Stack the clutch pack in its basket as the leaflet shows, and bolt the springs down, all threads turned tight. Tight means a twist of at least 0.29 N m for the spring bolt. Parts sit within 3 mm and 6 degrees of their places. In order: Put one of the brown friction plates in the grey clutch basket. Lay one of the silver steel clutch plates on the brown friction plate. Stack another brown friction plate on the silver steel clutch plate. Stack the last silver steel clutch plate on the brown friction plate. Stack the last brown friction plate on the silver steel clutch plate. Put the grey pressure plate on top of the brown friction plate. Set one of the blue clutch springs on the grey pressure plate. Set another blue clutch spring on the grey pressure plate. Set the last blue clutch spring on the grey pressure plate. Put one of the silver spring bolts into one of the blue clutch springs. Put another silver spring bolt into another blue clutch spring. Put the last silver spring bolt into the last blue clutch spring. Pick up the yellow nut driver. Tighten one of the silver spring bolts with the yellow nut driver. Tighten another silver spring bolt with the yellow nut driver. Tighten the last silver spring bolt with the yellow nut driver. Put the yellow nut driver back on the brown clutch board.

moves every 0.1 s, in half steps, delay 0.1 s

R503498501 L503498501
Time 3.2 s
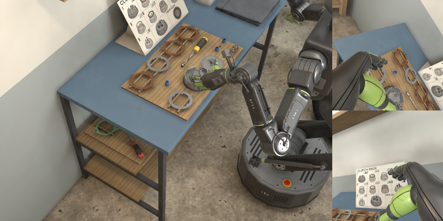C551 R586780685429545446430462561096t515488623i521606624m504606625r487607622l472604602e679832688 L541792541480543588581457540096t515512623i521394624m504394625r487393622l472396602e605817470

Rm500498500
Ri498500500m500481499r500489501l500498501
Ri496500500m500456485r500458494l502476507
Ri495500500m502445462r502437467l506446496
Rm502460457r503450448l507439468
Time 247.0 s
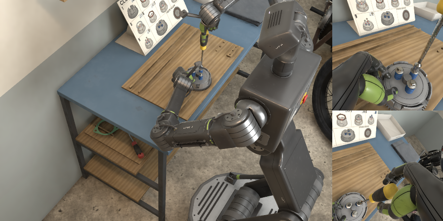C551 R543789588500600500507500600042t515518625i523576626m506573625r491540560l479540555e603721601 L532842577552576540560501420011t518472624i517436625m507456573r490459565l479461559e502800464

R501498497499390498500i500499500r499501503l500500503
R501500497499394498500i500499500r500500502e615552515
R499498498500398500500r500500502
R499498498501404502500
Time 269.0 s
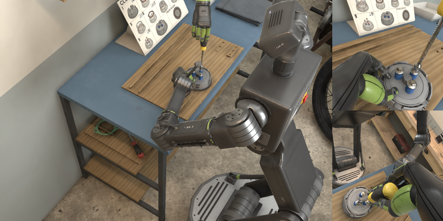C551 R543790588500600500487500401022t514528624i521566626m504564625r488559622l472561609e618743609 L532842577552576540560501420011t519473624i517437625m507456573r490459565l479461559e502800464

R501498497501590502500m500487495
R501498497501590502500
R499498498501590502500t507532488
R499498498499590503500
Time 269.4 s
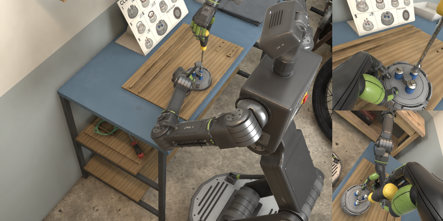C551 R543790588500600501429501430022t512528624i521565626m503564626r488558622l472559609e634744608 L532842577552576540560501420011t519473624i517437625m507456573r490459565l479461559e502800464

R499498498499586503500e543496490
R499498498498568501500
R499498498500532500500t509532487i499480492
R499498498500510500500
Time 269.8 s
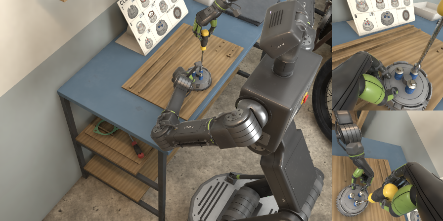C551 R543790588500600500403500476022t512528624i521565626m503564626r488558622l472559609e640743606 L532842577552576540560501420011t519472624i517436625m507456573r490459565l479461559e502799464

hold
hold
hold
R501498497500534500500
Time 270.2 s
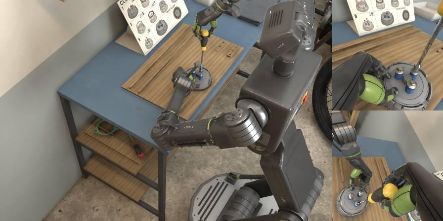C551 R543790588500600500402500478022t512528624i522565626m504564626r488558622l472559609e640744606 L532842577552576540560501420011t519473624i517437625m507456573r490459565l479461559e502799464

R501498497500566500500
R501498497501554502500t510532487
R499498498501524502500
hold
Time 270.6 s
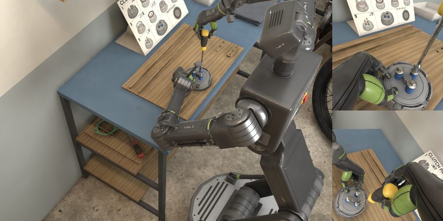C551 R543790588499600501401499510022t513528624i522565626m504564626r488558622l472559609e641743606 L532842577552576540560501420011t519472624i517436625m507456573r490459565l479461559e502799464

hold
R499498498499536498500
R501498497500568500500e470480504
R499498496501554502500t511532487
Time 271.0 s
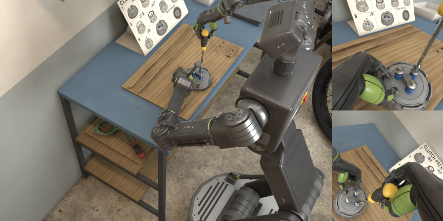C551 R543790588500600501406500535022t513528624i522565626m504564626r488558622l472559609e638741606 L532842577552576540560501420011t519472624i517436625m507456573r490459565l479461559e502800464

hold
R499498498500506500500
R502498499500502500500
hold
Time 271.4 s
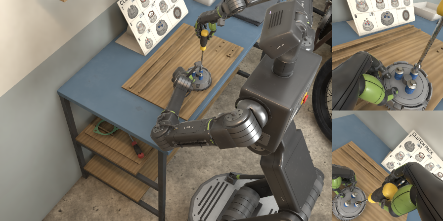C551 R543790588499600501410499544022t514528624i522565626m504564626r488558622l472559609e636741607 L532842577552576540560501420011t519472624i517436625m507456573r490459565l479461559e502800464

R501498497500504500500
R499498496500526500500
R499498496500546500500
R499498496500538500500
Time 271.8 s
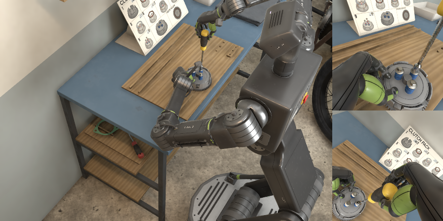C551 R543790588500600501419499558022t514528624i522565626m504564626r488558622l472559609e632739607 L532842577552576540560501420011t519472624i517436625m507456573r490459565l479461559e502800464

hold
R501498497500504500500
hold
R501498497500504500500t511532487i497479492
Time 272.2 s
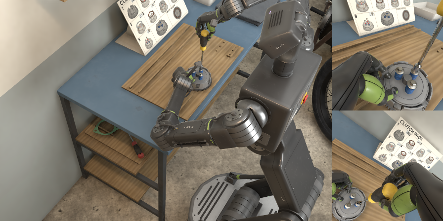C551 R543790588500600500423499564022t514528624i522565626m504564626r488558622l472559609e631739607 L532842577552576540560502420011t519472624i517436625m507456573r490459565l479461559e502800464

R499498498500520500500
R499498498500538500500
R499498498500532500500
hold
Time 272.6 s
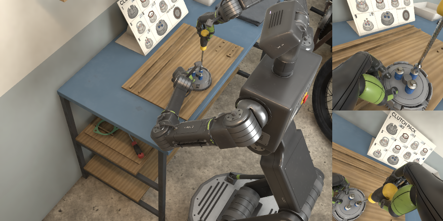C551 R543790588500600500436499577022t514527624i520565626m503564626r488558622l472559609e626737608 L532842577552576540560502420011t519472624i517436625m507456573r490459565l479461559e502800464

hold
R501498497500520500500
R501498497500536500500e459482497
R499498496500528500500
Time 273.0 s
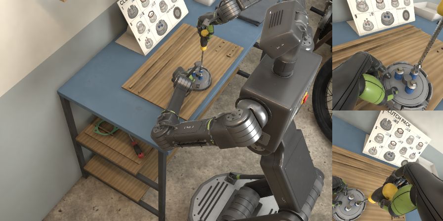C551 R543790588500600500447500585022t515527624i520565626m503563625r488558622l472559609e621735608 L532842577552576540560502420011t519472624i517436625m507456573r490459565l479461559e502800464

hold
hold
hold
hold
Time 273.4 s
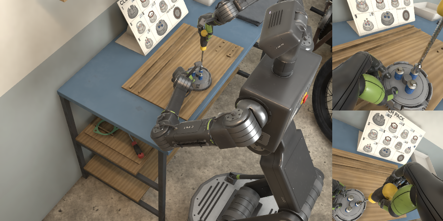C551 R543790588500600500450500587022t515527624i520565626m503563625r488558622l472559609e620735607 L532842577552576540560502420011t519472624i517436625m507456573r490459565l479461559e502800464

R499498498500520500500
R499498498500534500500
R499498498500526500500
hold
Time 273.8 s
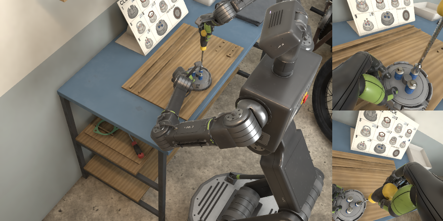C551 R543790588500600500464500593022t515527624i520565626m503563625r488558622l472559609e616734607 L532842577552576540560502420011t519472624i517436625m507456573r490459565l479461559e502800464

hold
hold
hold
hold
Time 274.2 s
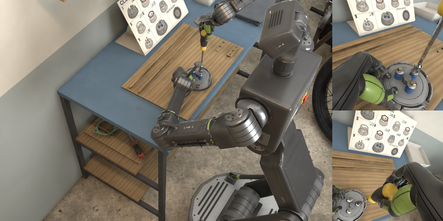C551 R543790588500600500464500593022t516527624i520565626m503563625r488558622l472559609e615734607 L532842577552576540560502420011t519472624i517436625m507456573r490459565l479461559e502800464

R499498498500520500500t508532487i500480493
R499498498500534500500
R499498496502526499500
hold
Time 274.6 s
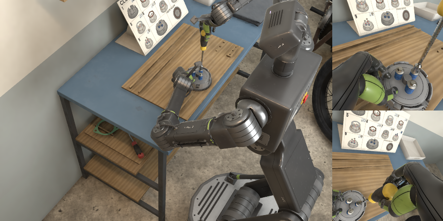C551 R543790588500600501479499598022t514527624i520565626m503564626r488558622l472559609e611733606 L532842577552576540560502420011t519472624i517436625m507456573r490459565l479461559e502800464

hold
hold
hold
hold
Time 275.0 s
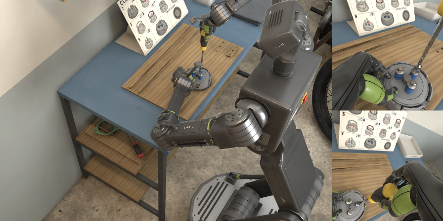C551 R543790588500600501480499598022t514528624i520565626m503564626r488558622l472559609e610733606 L532842577552576540560502420011t519472624i517436625m507456573r490459565l479461559e502800464

hold
hold
hold
R501498497500520500500e482492496
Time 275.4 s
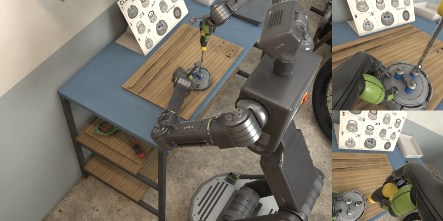C551 R543790588500600501480499598022t515528624i520565626m503563625r488558622l472559609e610733606 L532842577552576540560502420011t519472624i517436625m507456573r490459565l479461559e502800464

R501498497500534500500e470482491
R499498498500526500500
R499498498t506535486i500478493r500498500l500499500
Rm501488496r500497500l500498500
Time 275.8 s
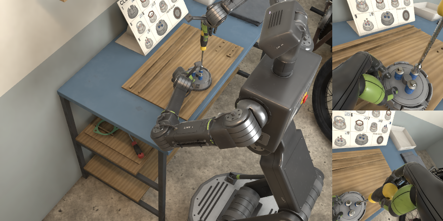C551 R543790588500600501496499600020t514529624i521564626m503563626r488558622l472559609e606731605 L532842577552576540560502420011t519472624i517436625m507456573r490459565l479461559e502800464

hold
R499498498500506500500e494488496
R499500498498534501500e473462482
R499500496498560501500e452446470
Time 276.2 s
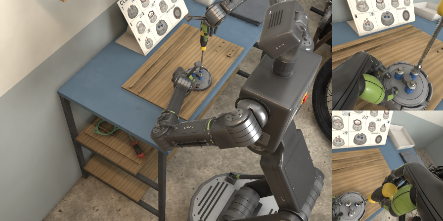C551 R543790588500600500507500600021t512529624i523565626m503565626r488555622l472557609e604727604 L532842577552576540560502420011t519472624i517436625m507456573r490459565l479461559e502800464

R499500496500546500500e462460475
Rt511533486i497479492m501485494
R504498499500504500500t514534487
hold
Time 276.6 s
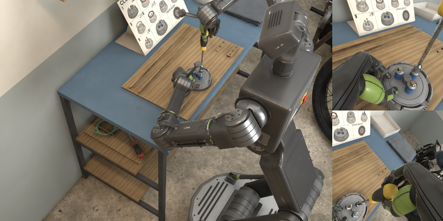C551 R543790588500600501527499596021t508529623i523564626m503565627r488555621l472557609e599722600 L532842577552576540560502420011t519472624i517436625m507456573r490459565l479461559e502800464

Rt515534486
hold
hold
Rt515535486i497479492
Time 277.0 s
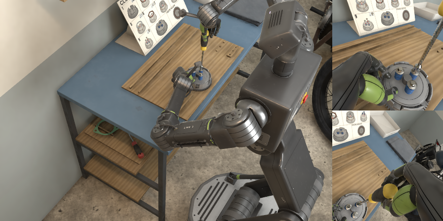C551 R543790588500600501526499596021t509529624i523564626m503565627r488555621l472557609e599722600 L532842577552576540560502420011t519472624i517436625m507456573r490459565l479461559e502800464

R499500498498502501500
R499500498498522501500t516535485e485492493
R499500498500544500500e470478481
R499500498500538500500
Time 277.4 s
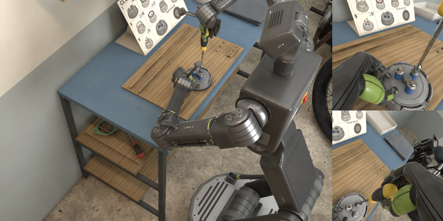C551 R543790588499600501536500593021t510529624i524564626m503565627r488555621l472557609e598721600 L532842577552576540560502420011t519472624i517436625m507456573r490459565l479461559e502800464

Rt518535485i496478491
hold
Rt516535485i496476491m501483494r500498500l501498500
hold
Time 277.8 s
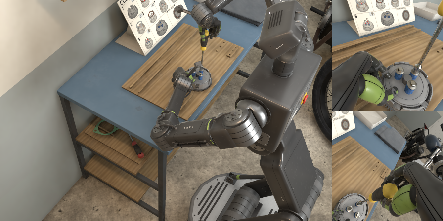C551 R543790588499600501547500588019t512530624i525564626m503564627r488555622l472557609e595719598 L532842577552576540560502420011t519472624i517436625m507456573r490459565l479461559e502800464

hold
R500500500500520500500t516536484i494474489
R500500500500534500500e482492489
R499500498500526500500i491473488m502485493
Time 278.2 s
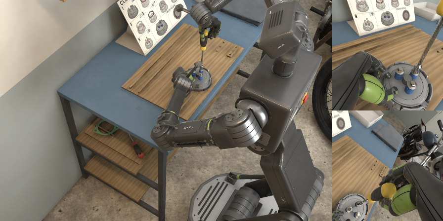C551 R543789588500600501557500582015t516530624i534562626m503557625r488553621l473555609e593718597 L532842577552576540560502420011t519472624i517436625m507456573r490459565l479461559e502800464

Ri486471486m501493496
hold
Ri493470488
Rt514535484i497471489
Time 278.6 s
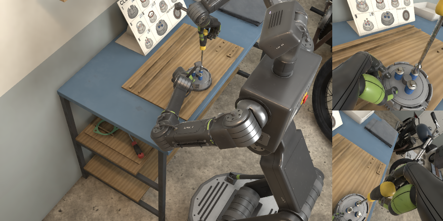C551 R543790587500600501560499580014t518532624i523566627m504556624r488553621l473555609e592718596 L532842577552576540560502420011t519472624i517436625m507456573r490459565l479461559e502800464

Rt511535484i497470488m501493498r500498500l500498500
Rt509535484i495468486m501497499
Rt508534484i498470489m501497499
hold
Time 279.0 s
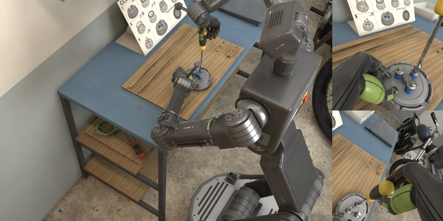C551 R543789587500600501560499580015t520531624i520568627m504554624r488551622l473553609e592718596 L532842577552576540560502420011t519472624i517436625m507456573r490459565l479461559e502800464

hold
R500500500500486500500t503525490i504477493m500500501
R500500500500472500500t501509498i502491499
R500500500500472500500t499499500i500501500m500502500r500501500l500501500
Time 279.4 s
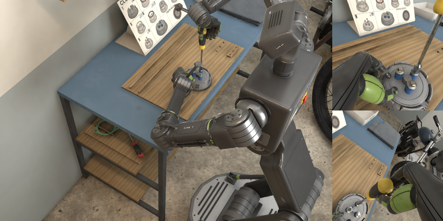C551 R543790587500600501551499586012t524533624i516569627m504552624r488551621l473553609e594718597 L532842577552576540560502420011t519472624i517436625m507456573r490459565l479461559e502800464

R500500500500480500500t498496500i499502500m500504500r500504500l500504500
R500500500500488500500t498495500i499504499m500506500r500506500l500506500
Rt496484500i501513498m500516502r500519501l500521500
R500498500t495487500i503509498m500514501r500522500l500520500
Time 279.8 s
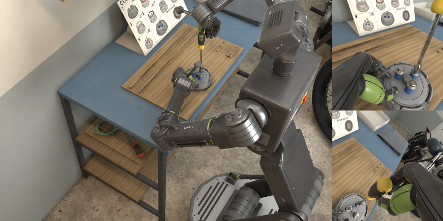C551 R543790588500600501542499591027t521526624i516575627m504560624r488560622l472562610e595718598 L532842577552576540560502420011t519472624i517436625m507456573r490459565l479461559e502800464

R498498501t495491500i502503499m500510501
Rt496498500i503497500m500510501l500507499
R496498501i503497500
R494498506i503498500l500502500
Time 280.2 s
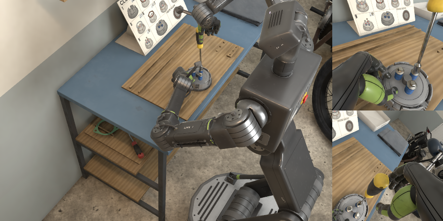C551 R543790588500600501542499591044t516517624i520578626m504575625r488577621l473578609e595718598 L532842577552576540560502420011t519472624i517436625m507456573r490459565l479461559e502800464

R492498509
R494500506
R497500503e499496498
R498498501e499494496
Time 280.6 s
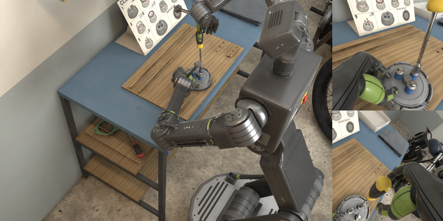C551 R541790590500600501542499591044t515517624i521577626m504576626r488577621l473579609e595718597 L532842577552576540560502420011t519472624i517436625m507456573r490459565l479461559e502800464

hold
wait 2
R501498502t500498500i500501500m500502500r500502500l500502500
R499498504
R496500508l500501500
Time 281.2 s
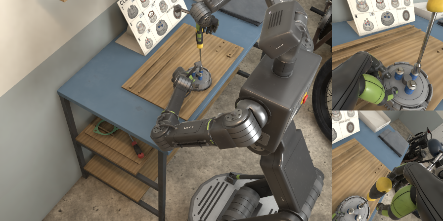C551 R541790590500600501542499591045t515517624i521577626m504577626r488577621l473579609e595718597 L532842577552576540560502420011t519472624i517436625m507456573r490459565l479461559e502800464

R493500511
R489500510
R488500508
R489500506
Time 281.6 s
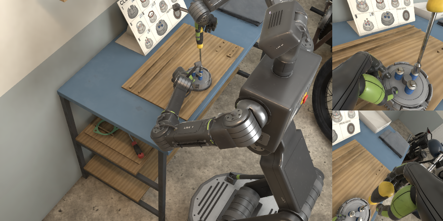C551 R539790593500600501542499591047t515516624i521578626m504578626r488578621l473580609e594718597 L532842577552576540560502420011t519472624i517436625m507456573r490459565l479461559e502800464

R492498503
hold
hold
hold
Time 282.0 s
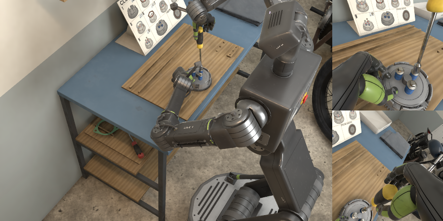C551 R538790593500600501542499591047t515516624i521578626m504578626r488578621l473580609e593719597 L532842577552576540560502420011t519472624i517436625m507456573r490459565l479461559e502800464

hold
Rt500512500i500488500m500488500r500488500l500488500
hold
Rt500512500i500487500m500487500r500488500l500489500
Rt500503500m500497500r500495500l500495500
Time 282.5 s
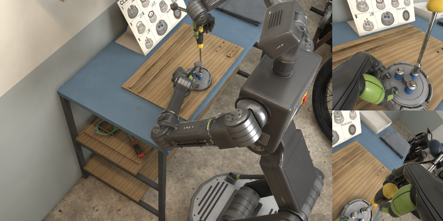C551 R538790593500600501542499591027t515525625i521566626m504568626r488567622l472569609e593719597 L532842577552576540560502420011t519472624i517436625m507456573r490459565l479461559e502800464

Rt500502499i500499499m500498499r500495500l500495500
Rt500507498i500498499m500498498
Rt501510497i499497498
Rt500507498i499497499
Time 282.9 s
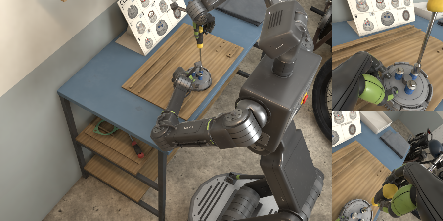C551 R538790593500600501542499591026t515526624i521565625m504568626r488562621l472564609e593719597 L532842577552576540560502420011t519472624i517436625m507456573r490459565l479461559e502800464

Rt500508499i500496499m500495499r500498500l500498500
hold
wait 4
R503498497
R506498494
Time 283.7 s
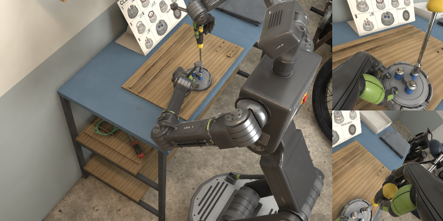C551 R538790593500600501542499591025t515526625i521565625m503568626r488560621l472562609e593719597 L532842577552576540560502420011t519472624i517436625m507456573r490459565l479461559e502800464

R509500490
R513500487
R516500484
R516500484t501509498i499495499
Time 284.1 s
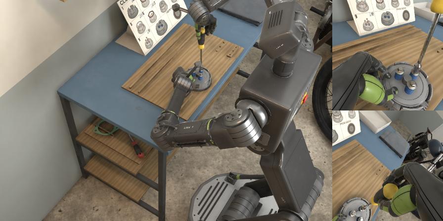C551 R540790591500600501542499591025t515526625i521565625m503568626r488560621l472562609e594718597 L532842577552576540560502420011t519472624i517436625m507456573r490459565l479461559e502800464

R514502485t501510497m501495498
R512502485t501511497i499495499
R509502489
R506502492
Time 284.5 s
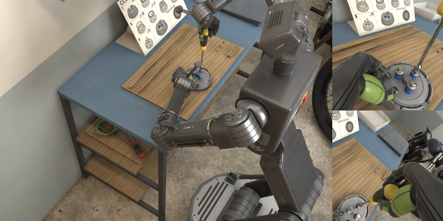C551 R543790588500600501542499591025t515526624i521565625m504567626r488560621l472562609e595718597 L532842577552576540560502420011t519472624i517436625m507456573r490459565l479461559e502800464

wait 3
Rt500506499i500497499m500497499
Rt499500500i500499500m500499500
Rt500498500i500502500m500502500r500502500l500502500
Rt500497500i500504500m500504500r500504500l500504500
Rr500504500l500504500
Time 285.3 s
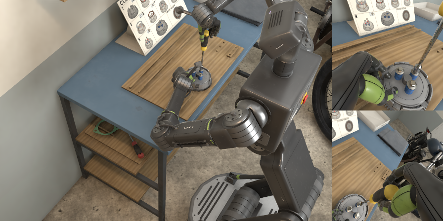C551 R543790588500600501542499591029t515524624i521567625m504569626r488562621l472564609e595718598 L532842577552576540560502420011t519472624i517436625m507456573r490459565l479461559e502800464

Ri500504500r500504500l500504500
Rr500508500l500508500
hold
R501498497500488500500t500494500i500507500m500506500r500511500l500511500
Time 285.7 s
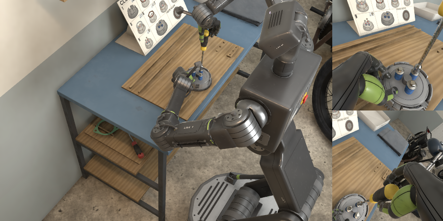C551 R543790588500600501542499591033t515522624i521570625m504571626r488570621l472572609e595718598 L532842577552576540560502420011t519472624i517436625m507456573r490459565l479461559e502800464

R501496497500468500500
R503496497500452500500e532494508
R503496497500448500500r500502500
R501496497500448500500t500502500i500498500m500497500r500498500l500498500
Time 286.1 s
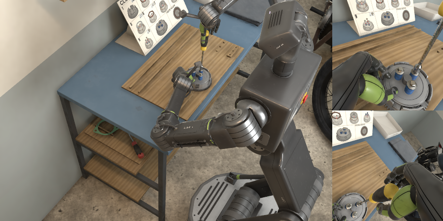C551 R543790588500600501513499599045t515517624i521577625m504577626r488577622l472579609e601717599 L532842577552576540560502420011t519472624i517436625m507456573r490459565l479461559e502800464

R501498496500446500500
R501496496500458500500
R501498497500480500500i500499500
hold
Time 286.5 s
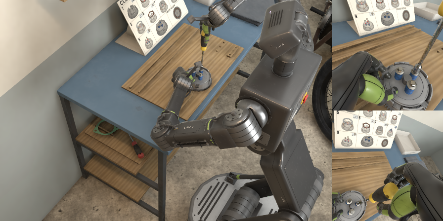C551 R543790587500600500484500599040t515519624i521575625m504574626r488575622l472577609e609719602 L532842577552576540560502420011t519472624i517436625m507456573r490459565l479461559e502800464

hold
hold
Rt500505500i500495500m500494500r500495500l500496500
hold
Ri500495500m500494500r500495500l500495500
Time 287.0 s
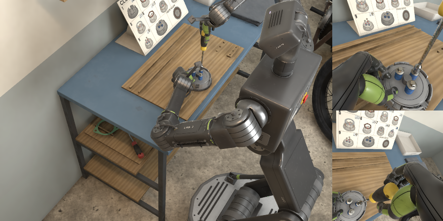C551 R543790587500600500484500599035t515521624i521572625m504571626r488573622l472575609e609719602 L532842577552576540560502420011t519472624i517436625m507456573r490459565l479461559e502800464

Rt500504500i500495500m500494500r500495500l501495500
Rt500504500i500495500m500494500r500495500l501495500
Rt500504500i500495500m500494500r500495500l500495500
Rt500499500i500500499r500495500l500495500
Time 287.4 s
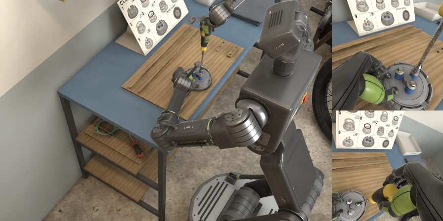C551 R543790587500600500484500599026t515524625i521567626m504564626r488566622l473568609e609719602 L532842577552576540560502420011t519472624i517436625m507456573r490459565l479461559e502800464

Rt501513497i500494498m500497498r500494500l500493500
Rt502526492i500488497m501495497
Rt503531489i499485496m501493496
R500498500500522500500t502528490i499484495m501491496
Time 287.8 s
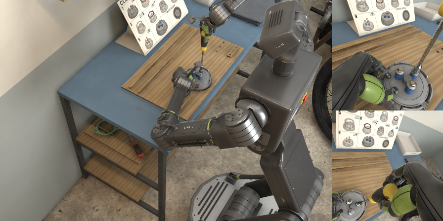C551 R543790587500600500484500599023t516528624i521567626m504564626r488560622l473561609e609719602 L532842577552576540560502420011t519472624i517436625m507456573r490459565l479461559e502800464

R500498500500558500500i499482495m500489496r500498500l500499500e447486482
R499498498500562500500
R499498496500534500500t505527491
R501498497500510500500t509530488i499483494m500486494
